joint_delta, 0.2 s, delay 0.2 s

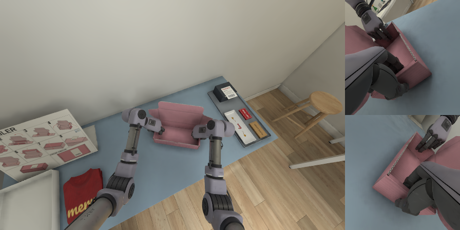R joints 21 -10 84 24 -95 -83, 516 -108 32, 12 -5 -99, 3 100 -5, 3, tips 15 32 124, 21 50 125, 5 50 124, -12 43 55, -28 40 51. L joints 22 -2 84 37 -98 -84, 518 149 40, 11 -3 -99, 2 100 -2, 16, tips 14 -35 123, 22 -66 125, 5 -66 125, -12 -42 58, -28 -40 52. Torso joints 578. Base. Camera 226 9 794, 49 7 -87, 14 -99 0

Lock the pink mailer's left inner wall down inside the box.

R497501496500503500497t505532486i499483492m500485492r500500500l500499500 L498501504497497501485t504474488i499517494m500518493r500500499l500499499
